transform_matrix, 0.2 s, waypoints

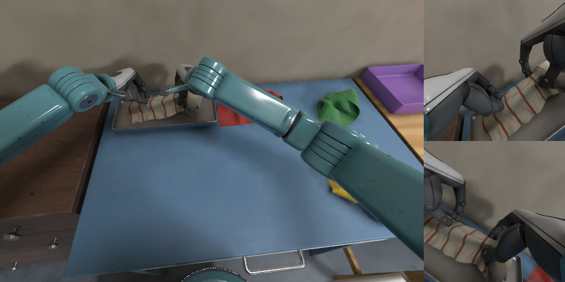R 662 45 849, 21 31 -93, 97 4 24, 26, tips 17 18 125, 21 53 123, 4 66 128. L 659 150 849, 22 -31 -93, -97 5 -24, 6, tips 15 -33 124, 21 -52 126, 4 -54 126. Base. Head -6 54. Camera 179 -7 1261, 58 -6 -81, -10 -99 0
right matrix: -0.111 0.971 0.211 0.662 0.949 0.041 0.312 0.045 0.294 0.235 -0.926 0.849; gripper: 0.026; thumb: 0.017 0.018 0.125; index: 0.021 0.053 0.123; middle: 0.004 0.066 0.128
left matrix: -0.124 -0.968 0.216 0.659 -0.950 0.053 -0.306 0.150 0.285 -0.244 -0.927 0.849; gripper: 0.006; thumb: 0.015 -0.033 0.124; index: 0.021 -0.052 0.126; middle: 0.004 -0.054 0.126
base: 0.000 0.000 0.000
head: -0.100 0.948

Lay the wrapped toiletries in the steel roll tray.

right gripper: 0.010; thumb: 0.016 0.029 0.122; index: 0.021 0.051 0.123; middle: 0.005 0.054 0.124
left matrix: -0.124 -0.969 0.216 0.659 -0.950 0.053 -0.307 0.150 0.285 -0.243 -0.927 0.849; gripper: 0.000; thumb: 0.015 -0.038 0.124; index: 0.021 -0.050 0.125; middle: 0.004 -0.051 0.125
